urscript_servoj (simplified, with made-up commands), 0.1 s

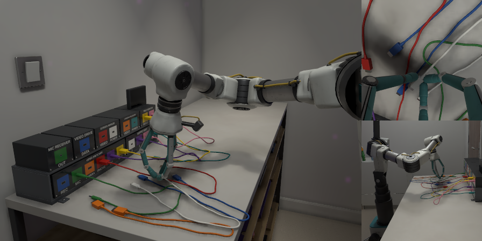R joints 81 39 -64 110 -113 108 163, 546 -124 42, 23 -11 -97, 19 98 -6, 9, tips 0 -14 199, 7 6 197, -5 7 198. Torso joints 245. Base. Camera 199 549 393, 37 -89 -25, -93 -38 -1
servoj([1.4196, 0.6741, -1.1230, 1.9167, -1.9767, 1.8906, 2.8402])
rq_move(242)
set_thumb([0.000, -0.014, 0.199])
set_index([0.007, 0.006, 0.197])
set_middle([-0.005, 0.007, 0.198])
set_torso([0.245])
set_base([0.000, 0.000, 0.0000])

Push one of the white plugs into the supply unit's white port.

servoj([1.4009, 0.7253, -1.0895, 1.9781, -1.9775, 1.9472, 3.0168])
rq_move(255)
set_thumb([0.000, -0.007, 0.197])
set_index([0.005, 0.003, 0.196])
set_middle([-0.001, 0.000, 0.196])
set_base([0.000, 0.000, 0.0002])
